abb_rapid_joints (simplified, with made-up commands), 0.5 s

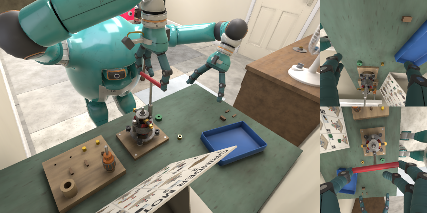R joints 145 47 -69 85 116 -107 -107, 473 -18 251, 1 3 -100, -100 -6 -1, 74, tips 0 -50 145, 12 56 146, -12 26 145. L joints 92 91 -36 113 -62 85 57, 470 225 130, 5 -42 -91, 99 11 0, 126, tips 0 75 145, 12 -74 147, -12 -74 147. Torso joints 317. Base. Camera 854 -263 526, -62 45 -65, 54 84 7
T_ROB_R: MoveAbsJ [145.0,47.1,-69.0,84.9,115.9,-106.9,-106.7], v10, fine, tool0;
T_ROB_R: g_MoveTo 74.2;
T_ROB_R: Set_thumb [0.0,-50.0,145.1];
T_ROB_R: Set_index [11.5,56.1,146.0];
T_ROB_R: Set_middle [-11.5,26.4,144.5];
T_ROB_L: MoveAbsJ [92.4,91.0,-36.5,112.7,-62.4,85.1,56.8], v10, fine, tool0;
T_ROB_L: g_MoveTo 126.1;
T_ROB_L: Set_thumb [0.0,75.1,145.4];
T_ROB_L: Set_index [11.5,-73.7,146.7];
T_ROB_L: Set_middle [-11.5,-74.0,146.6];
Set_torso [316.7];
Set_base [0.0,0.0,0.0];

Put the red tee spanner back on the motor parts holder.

T_ROB_R: MoveAbsJ [150.2,46.6,-70.3,78.1,118.5,-110.9,-103.4], v100, fine, tool0;
T_ROB_R: g_MoveTo 58.6;
T_ROB_R: Set_thumb [0.0,-27.5,143.2];
T_ROB_R: Set_index [11.5,22.6,143.1];
T_ROB_R: Set_middle [-11.5,26.0,145.3];
T_ROB_L: MoveAbsJ [92.5,90.9,-36.5,112.7,-62.4,85.2,56.9], v10, fine, tool0;
T_ROB_L: Set_index [11.5,-74.0,146.6];
Set_base [0.1,0.0,0.0];
